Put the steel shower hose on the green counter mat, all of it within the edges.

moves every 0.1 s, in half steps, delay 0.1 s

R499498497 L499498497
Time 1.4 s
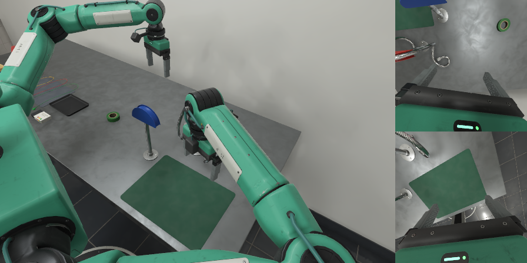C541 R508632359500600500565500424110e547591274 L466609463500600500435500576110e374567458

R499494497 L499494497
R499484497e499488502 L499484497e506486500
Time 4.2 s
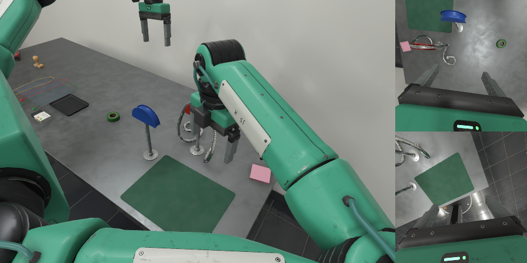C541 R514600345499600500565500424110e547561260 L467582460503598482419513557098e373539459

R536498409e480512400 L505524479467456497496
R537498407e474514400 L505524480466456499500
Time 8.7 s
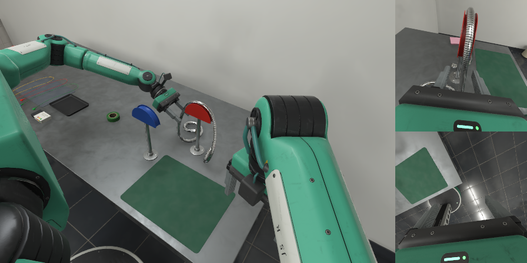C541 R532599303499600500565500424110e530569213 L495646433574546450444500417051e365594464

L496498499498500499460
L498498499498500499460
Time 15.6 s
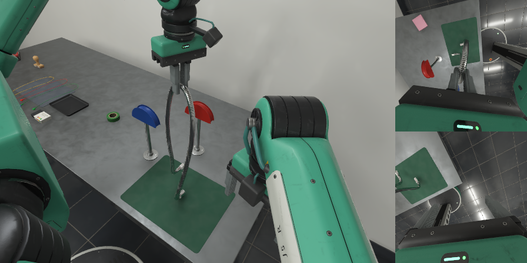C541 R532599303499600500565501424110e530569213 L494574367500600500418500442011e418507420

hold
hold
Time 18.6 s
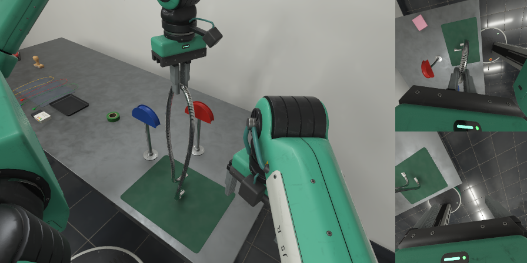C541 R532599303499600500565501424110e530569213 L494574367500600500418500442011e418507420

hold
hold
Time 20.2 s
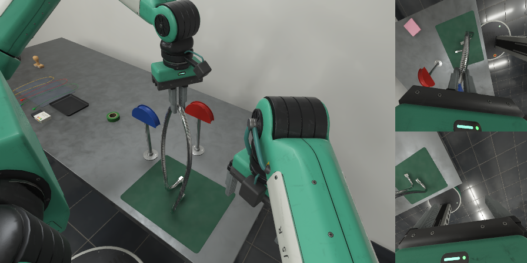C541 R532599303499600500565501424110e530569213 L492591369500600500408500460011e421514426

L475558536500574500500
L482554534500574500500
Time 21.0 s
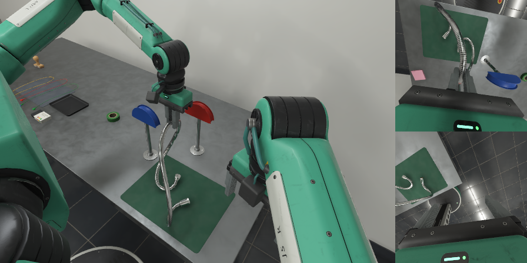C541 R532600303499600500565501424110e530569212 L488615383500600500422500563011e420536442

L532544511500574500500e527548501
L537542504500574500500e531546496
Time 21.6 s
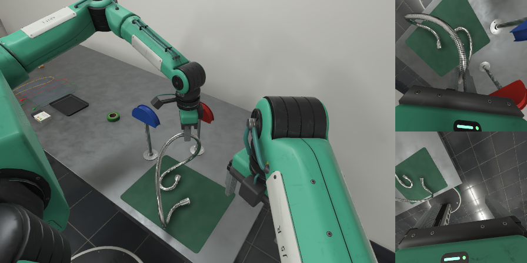C541 R532600303499600500565500424110e530569213 L500630385499600500492500600011e429551441

L546540478500574500500e544544471
L543542473499574497500e543544468
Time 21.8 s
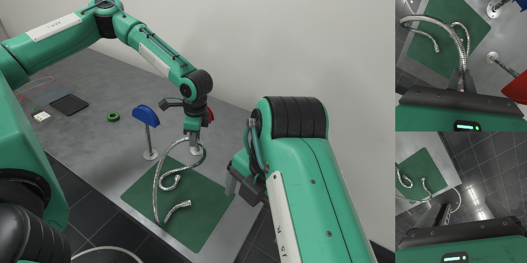C541 R532599303499600500565500424110e530569213 L505635383499600500519500598011e434556438

L542540470499574497500e542538464
L539538467501574498500
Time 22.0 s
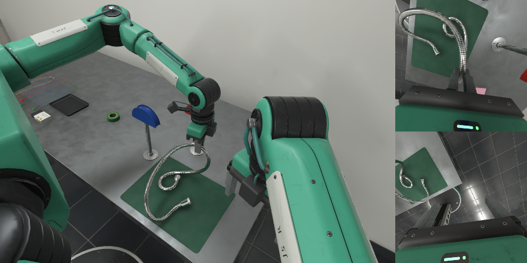C541 R532600303499600500565500424110e530569213 L510640381499600500546501589011e439560435

L537538462501576498500
L533538461501574498500
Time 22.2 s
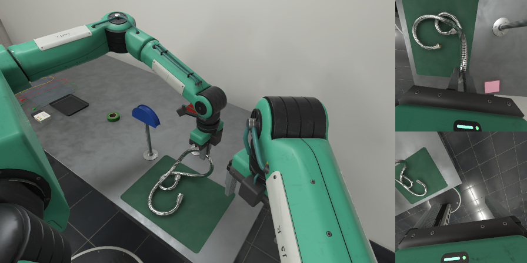C541 R532600303499600500565500424110e530569213 L515644377499600500568501573011e443564431

L526538461498574499500e533536461
L518536462498574499500e527532465
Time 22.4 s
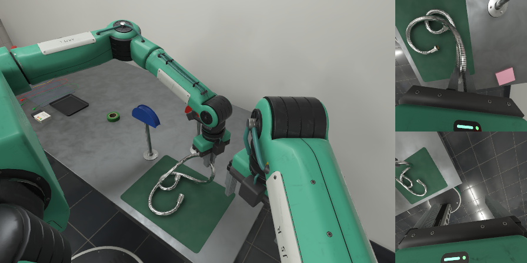C541 R532600303499600500565500424110e530569213 L518648373499600500585500552011e447569427

L507536462499574497500e523532470
L499536466501574498500e517532474
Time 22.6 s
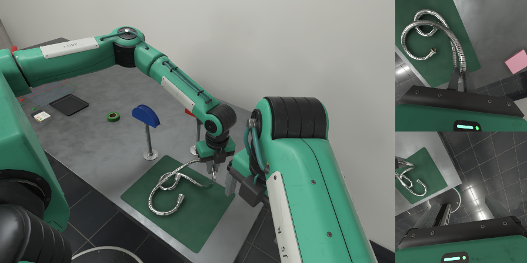C541 R532600303499600500565500424110e530569213 L521653369499600500596501527011e450572423

L491536471501574498500e513530481
Re501494503 L485536476498574499500e508526490
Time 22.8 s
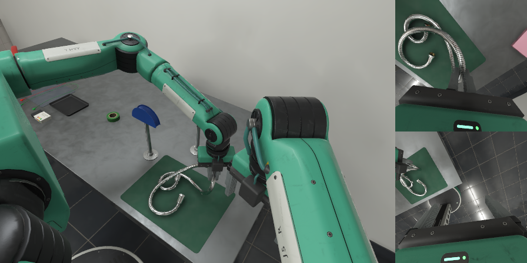C541 R532600303499600500565500424110e530569213 L521657365499600500600501500011e452575421

L478538479498576499500e501526496
L474536484500574500500e498522499
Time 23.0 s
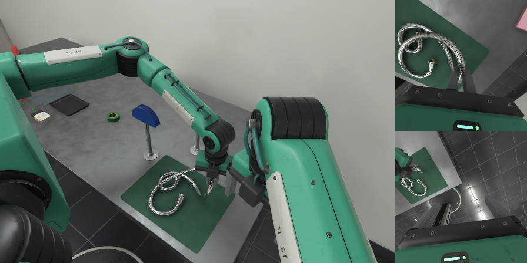C541 R532600303499600500565500424110e530569213 L520661362500600500596500473011e452578420

L467538491500574500500e497522501
L467534497500574500500e494518506
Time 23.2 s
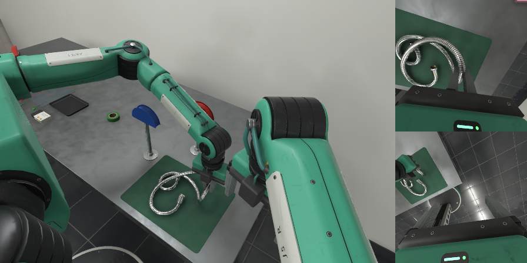C541 R532600303499600500565500424110e530569213 L517665360500600500585500448011e452580420

L464536500498576499500e492518510
L465536505498574499500e488516515
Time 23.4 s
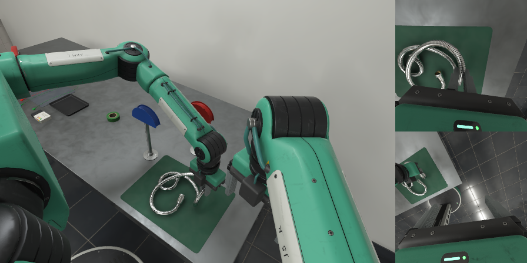C541 R532599303499600500565501424110e530568212 L514669360500600500568500427011e451581420

L465534509500572500500
L464534511500570500500
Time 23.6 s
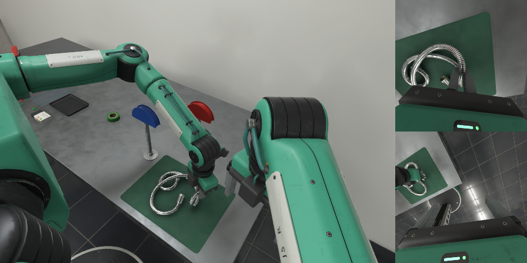C541 R532600303499600500565500424110e530569213 L511673360500600500546500411011e450583422

L470528513500560500500
L475524512500550500500
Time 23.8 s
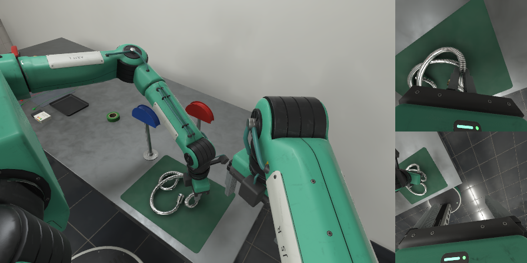C541 R532600303499600500565500424110e530569213 L508677361500600500521500402011e449585424

L482518509500536500500
L488512504500522500500
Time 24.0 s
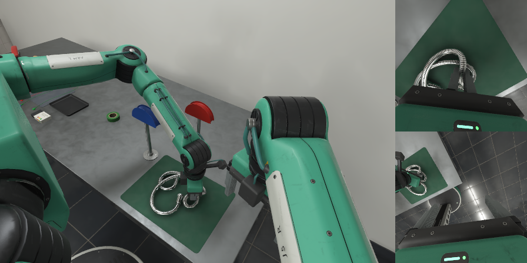C541 R532599303499600500565500424110e530569213 L505679363499600500502500400011e448586425

L493506502500512500500e500498500
hold
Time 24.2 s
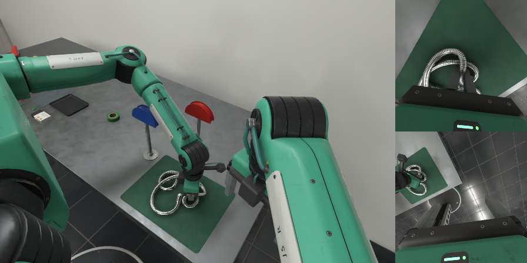C541 R532600303499600500565500424110e530569213 L504680363499600500493500400011e447587426

L497500501
hold
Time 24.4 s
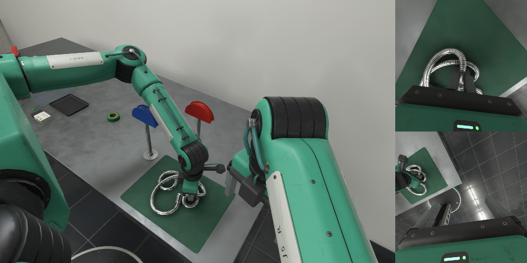C541 R532600303499600500565500424110e530569213 L504681363500600500491500400011e447586426

L497500501500498500540
L497500501500498500540
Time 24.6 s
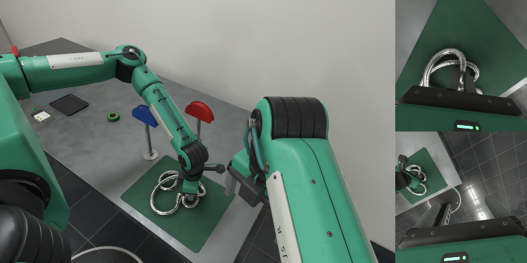C541 R532600303499600500565500424110e530569213 L504681363499600500491500400011e447586426

L497500501500498500540
L498498499500500500537
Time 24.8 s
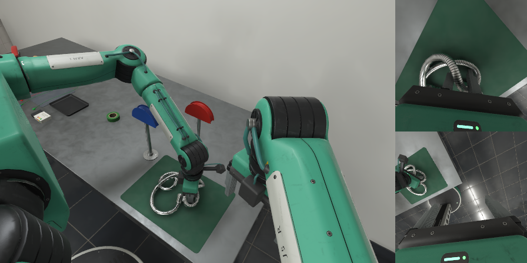C541 R532600303499600500565500424110e530569213 L504681364499600500491500400038e447586426

hold
L498500495
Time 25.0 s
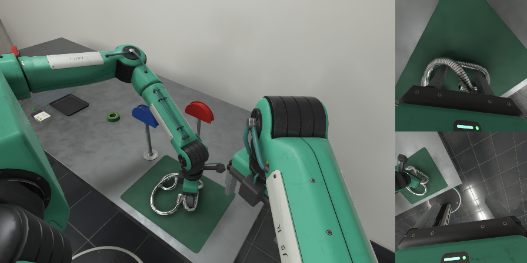C541 R532600303499600500565500424110e530569213 L504681364499600500491500400073e447586426

L497498497
L497488497498498499500
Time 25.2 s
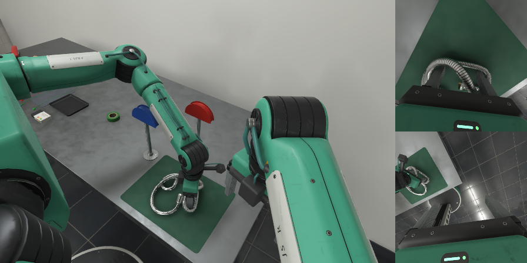C541 R532599303499600500565500424110e530569212 L504681364499600501491500400073e447586425

L499476497498494499500
L498456499501490498500
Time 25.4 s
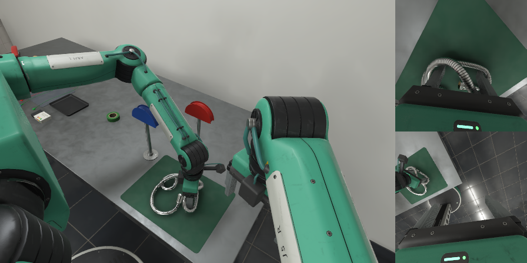C541 R532600303499600500565500424110e530569212 L504680363499600500492500400074e447585426

L497440501501488498500
L497422501500484500500e494452513
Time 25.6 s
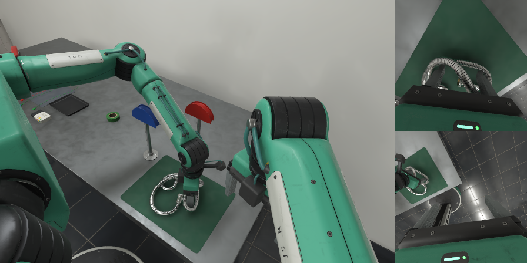C541 R532600303499600500565501424110e530569212 L504676363499600500495500400075e447583426

L496416501500482500500e494448511
Re501500503 L491408501500484500500e492448512
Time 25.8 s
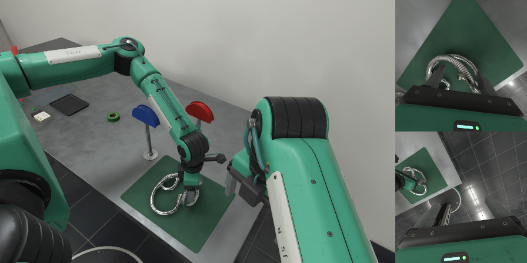C541 R532600303499600500565500424110e530569212 L504669363500600500501500400075e446579428

L482408502500486500500e487448514
L470408502500490500500e481444517
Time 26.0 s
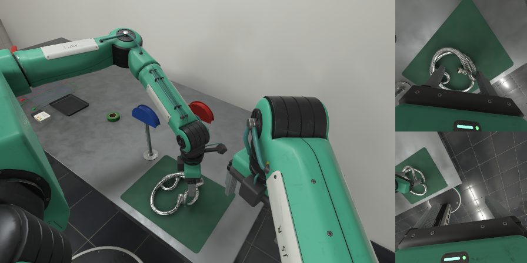C541 R532599303499600500565501424110e530569213 L503659363500600500507500400075e445573429

L459406503500494500500
L451410502
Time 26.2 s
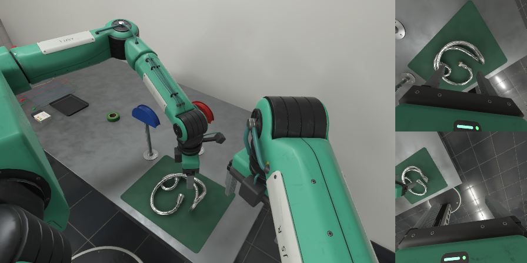C541 R532600303499600500565501424110e530569213 L500649364500600500511500401075e443566431

L448416503
L454426503499500502500
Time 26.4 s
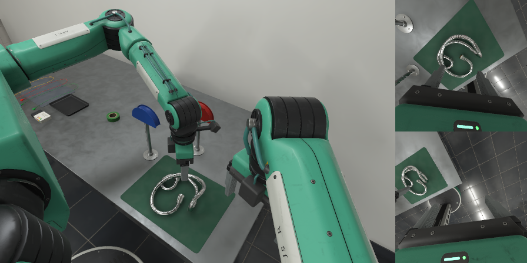C541 R532600303499600500565501424110e530569213 L496640364500600500512500401075e440561434

L463442502e480464510
L472460501
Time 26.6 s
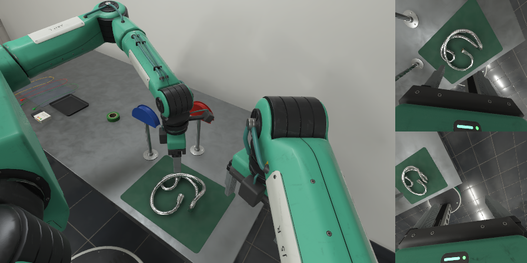C541 R532599303499600500565500424110e530569212 L491632364500600500512500401075e436556437

L481472500
L489486500
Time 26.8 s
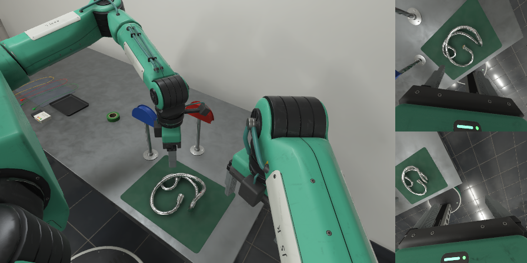C541 R532599303499600500565500424110e530569212 L488627364500600500512500401075e434552438

hold
L496498501
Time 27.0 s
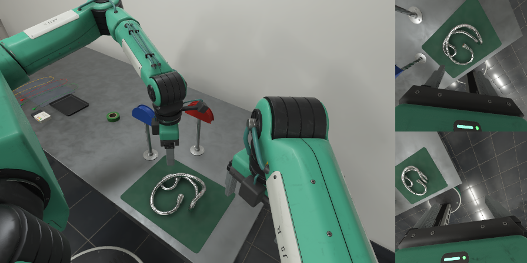C541 R532600303499600500565501424110e530569212 L487625364500600500512500401075e433552438

hold
hold
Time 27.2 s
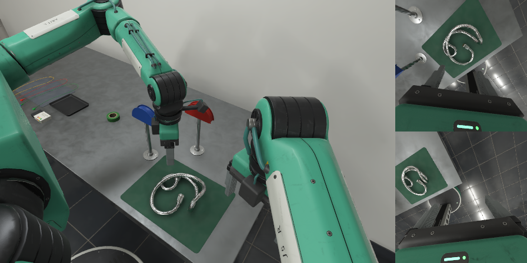C541 R532600303499600500565500424110e530569212 L487625364500600500512500401075e433552438

hold
hold
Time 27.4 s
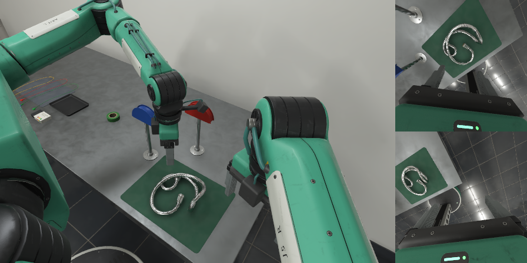C541 R532600303499600500565500424110e530569212 L487625364500600500512500401075e433552438

hold
hold
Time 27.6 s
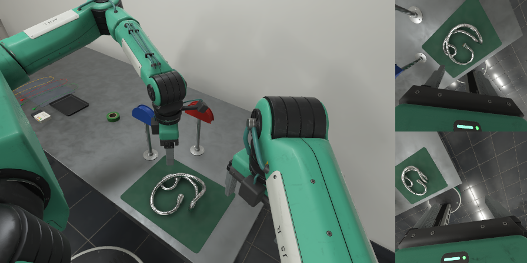C541 R532600303499600500565500424110e530569212 L487625364500600500512500401075e433552438

hold
hold
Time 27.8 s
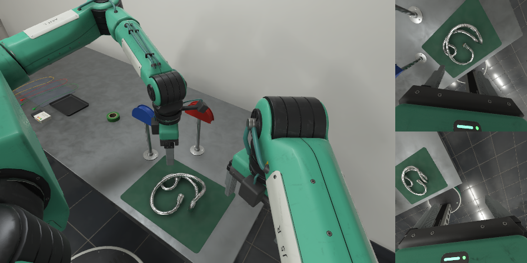C541 R532600303499600500565500424110e530569212 L487625364500600500512500401075e433552438

done
